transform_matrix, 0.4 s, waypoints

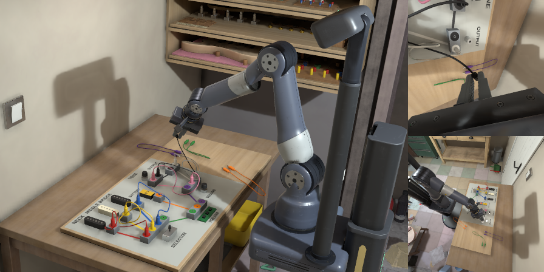R 569 -127 171, 51 -31 -80, 84 37 39, 11. Base. Camera -272 1505 1035, 37 -82 -43, -90 -43 5
matrix: -0.177 0.842 0.509 0.569 0.877 0.370 -0.307 -0.127 -0.448 0.392 -0.804 0.171; gripper: 0.011
base: 0.000 0.000 0.000

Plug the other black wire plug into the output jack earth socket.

matrix: 0.022 0.883 0.468 0.564 0.975 0.085 -0.205 -0.125 -0.220 0.461 -0.860 0.171; gripper: 0.000
